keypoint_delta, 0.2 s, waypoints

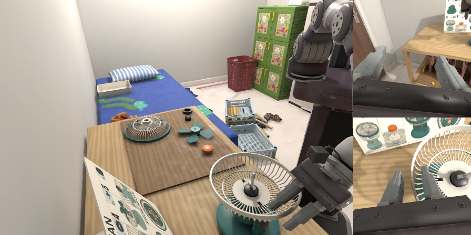R 201 405 297, -71 69 -14, -33 -15 93, 36. L 703 383 364, -67 7 -74, -69 30 66, 94. Base. Camera 564, -3 48 88, 100 5 0

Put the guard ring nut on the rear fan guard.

R500499501500500499500500499 L500500500500500500500500500 B500500500
